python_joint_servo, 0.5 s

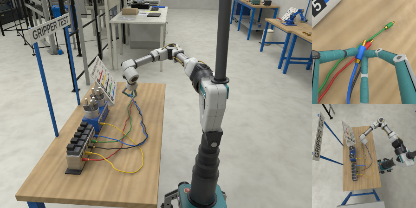R joints 114 76 -117 108 -121 97 20, 467 -547 85, 5 -59 -81, -98 -18 7, 5, tips 0 -19 197, 4 2 200, -2 3 199. Torso joints 300. Base. Camera 386 1064 917, -6 -87 -49, -100 6 1
arm.servo_j([1.983, 1.320, -2.041, 1.879, -2.109, 1.694, 0.345])
arm.gripper.move(0.005)
arm.move_thumb(0.000, -0.019, 0.197)
arm.move_index(0.004, 0.002, 0.200)
arm.move_middle(-0.002, 0.003, 0.199)
torso.move(0.300)
base.move(0.000, 0.000, 0.000)

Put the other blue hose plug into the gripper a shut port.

arm.servo_j([1.967, 1.203, -2.025, 2.038, -2.148, 1.589, 0.245])
arm.gripper.move(0.060)
arm.move_thumb(0.000, 0.015, 0.182)
arm.move_index(-0.043, -0.025, 0.166)
arm.move_middle(0.043, -0.024, 0.167)
torso.move(0.299)
